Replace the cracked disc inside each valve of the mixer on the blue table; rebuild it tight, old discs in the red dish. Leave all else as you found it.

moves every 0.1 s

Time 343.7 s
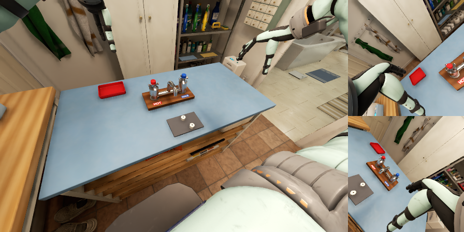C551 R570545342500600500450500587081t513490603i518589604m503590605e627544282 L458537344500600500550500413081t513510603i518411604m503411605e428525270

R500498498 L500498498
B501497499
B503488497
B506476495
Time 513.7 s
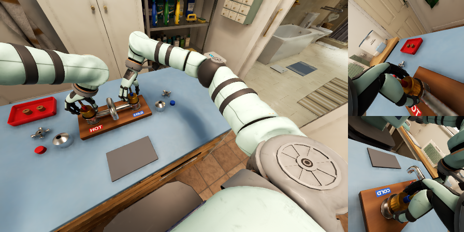C552 R465596345499600500447499415048t513509605i520569605m505570606e539553331 L426596322500600500597500523049t512491604i520430606m505430605e424519264

Le504503503
hold
hold
R500498498
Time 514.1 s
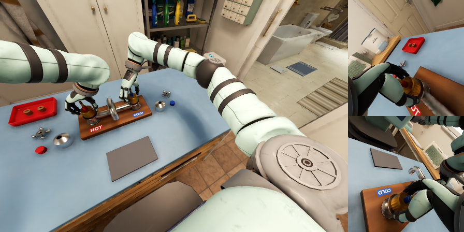C552 R465596345500600500449500414048t513509605i520569605m505570606e538553331 L425596322500600500597500524049t512491604i520430606m505430605e425519265

Rt500505500i500496500m501496500 Lt500496500i500504500m500504500
Rt500506500i500495500m501495500 Lt500495500i500505500m500505500
Ri500495500m500495500 Lt500495500
Rt500505500i500495500m500494500 Lt500496500i500505500m500505500
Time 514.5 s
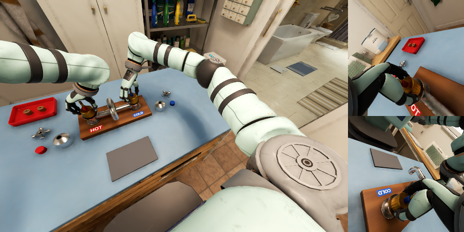C552 R465596345500600500449500414039t513514605i520565605m506566606e538553332 L425596322500600500597501524041t513487605i520434606m505434605e425519265

Rt500504500i500495500m500494500 Lt500496500i500506500m500504500
Rt500501500i500499500m500499500 Lt500496500i500506500m500502500
Rt500507499i499497500m500497499 Li499502500
Rt501514497i499495499m499494498 Lt501491499i499504499m500503499
Rt501515497i499493499m499493498 Lt501485497i499507498m500506498
Rt501516496i499491498m500491497 Lm500507498
R500498499500505499500t501515497e501507500 L500498498500505500500t501485497i499509498m500508498
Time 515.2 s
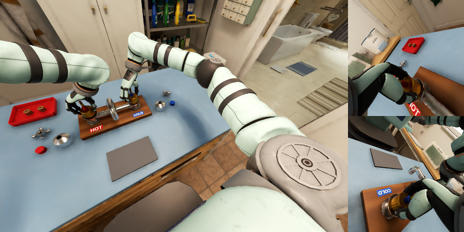C552 R465596345500600500449500414035t513516604i520563605m505564606e538553331 L425596322500600500597501524035t513484604i520437605m505436605e425519265

R500498499500521499500e516513503 L500498498500520499500
R500498499501536500500 L500499499500536499500
R501498499501546500500 L500499499500546500500
R501498499500551500500 L500499498500551500500
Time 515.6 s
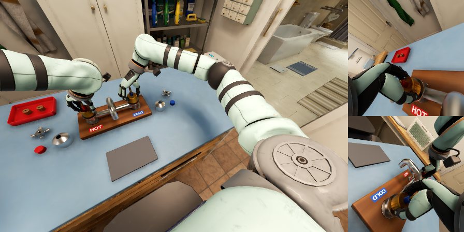C552 R465596345501600501415502448035t513516604i520563605m506564605e550555333 L425596322500600499597500476035t514484605i520438605m505437605e414518259

R500498499500553501500 L500499498500552499500
R500498499501553501500 L500499499501552499500e457517468
R501498499500553500500 L500499499501553499500
R501498499500552501500 L500499498500553499500
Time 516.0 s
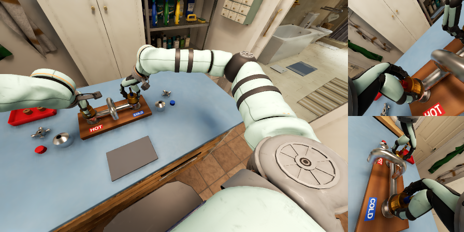C552 R465596345502600500403502526035t513516604i520563605m506564605e560546333 L426596322500600500550500413035t513484605i520438605m505437605e396525245

R500498499501552501500 L499499498500551499500
R501498499501551500500 L500499498500550499500t499485497
R501498499500550500500 L500499499500549499500
R500498499500549501500 L499499500500548499500e491534496
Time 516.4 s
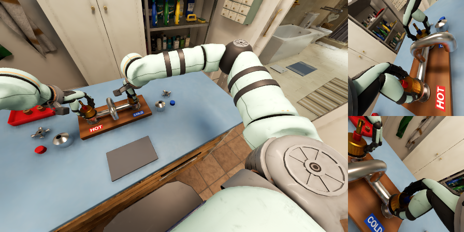C552 R465596345501600500449501586035t513516605i520563605m506563605e550539333 L426596322499600499475499403035t513484604i520437605m505437605e388532236

R500498499501550500500 L499499499500550499500
R501498499501552500500e450475486 L500499499500552499500
R501498499501553500500 L500499499500553498500
R501498499501552500500 L500499499500552498500
